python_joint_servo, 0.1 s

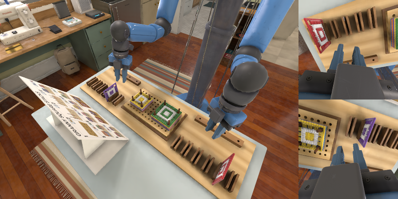R joints -3 17 98 0 -103 -24, 575 -182 154, 19 -1 -98, 44 -89 9, 24. L joints 7 19 100 0 -108 -34, 572 288 172, 18 1 -98, -44 -89 -9, 24. Torso joints 804. Base. Camera 891 278 634, -48 -43 -77, -64 76 -2
right.servo_j([-0.051, 0.298, 1.704, -0.007, -1.806, -0.419])
right.gripper.move(0.024)
left.servo_j([0.129, 0.323, 1.746, 0.006, -1.877, -0.593])
left.gripper.move(0.024)
torso.move(0.804)
base.move(0.000, 0.000, 0.000)

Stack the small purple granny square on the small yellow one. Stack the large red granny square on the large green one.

right.servo_j([-0.012, 0.369, 1.597, -0.004, -1.828, -0.311])
left.servo_j([0.186, 0.406, 1.624, 0.006, -1.887, -0.509])
